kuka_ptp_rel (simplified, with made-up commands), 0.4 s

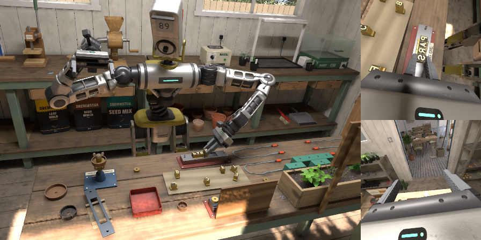R joints 34 71 32 139 -108 90 32, 367 -346 1296, 98 2 -21, 4 -100 8, 110. L joints 89 73 -118 126 -69 36 -59, 315 150 884, 0 -68 -73, -100 0 0, 21. Torso joints 412. Base. Camera 1263 -335 1616, -83 29 -48, 28 96 9

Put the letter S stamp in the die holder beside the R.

L: PTP_REL {A1 -1.38, A2 -1.00, A3 -0.34, A4 -0.75, A5 -0.60, A6 -1.43, A7 -0.34}
L: GRIP(12.1)
